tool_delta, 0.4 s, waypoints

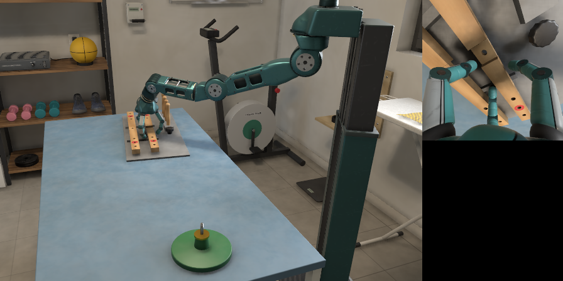R -267 639 1563, 0 100 0, 69 0 -73, 66, tips 0 -42 152, 36 21 153, -36 21 152. Base. Camera 673, 1 40 92, 100 -2 0

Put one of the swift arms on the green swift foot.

R500500501500500499484t500510500i491495500m508495500 B500500500
